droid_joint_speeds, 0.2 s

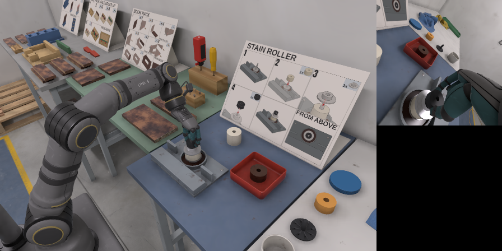R joints 19 25 38 81 -48 96 118, 491 -39 91, 1 0 -100, -13 -99 0, 15, tips 5 20 104, 15 58 105, 5 37 53. Torso joints 357. Base. Camera 119 -555 630, 46 65 -60, 77 -63 -9

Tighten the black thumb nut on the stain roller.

[0.07, -0.13, 0.03, 0.17, -0.02, -0.24, -0.26, 0.99, 0.000, 0.000, 0.000, 0.000, 0.000, 0.000, 0.000, 0.000, 0.000, 0.000, 0.000, 0.000, 0.00]
